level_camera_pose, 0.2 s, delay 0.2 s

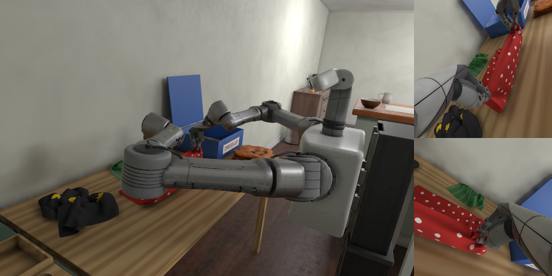R -21 463 1270, -1 100 0, -77 0 64, 0, tips 17 42 135, 26 55 136, 5 51 135, -11 51 131. L -178 461 1001, -1 100 0, 31 0 -95, 0, tips 19 -50 133, 28 -55 136, 5 -52 136, -11 -52 131. Base. Camera 1426, 2 31 95, 100 -7 0
R495616567499600500423500564000t500500500i500500500m500500500r500500500 L456615500499600500531500405000t500500500i500500500m500500500r500500500 B500500500

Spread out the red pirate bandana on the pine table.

R501622564500600500425500566000t506543475i492473487m500489493 L462622496500600500530500405000t505465477i490527486m500514492
